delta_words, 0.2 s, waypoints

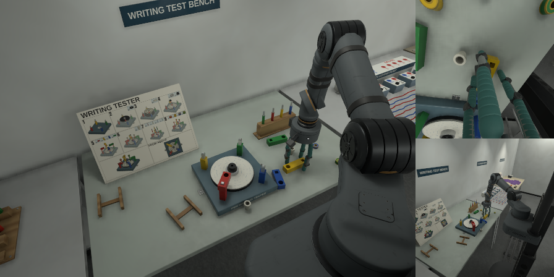R 314 765 698, 0 100 0, 100 0 -9, 65. Base. Camera 786, -4 66 75, 100 7 0

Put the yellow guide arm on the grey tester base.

R right 0 tipaway 0 close 29 B500500500
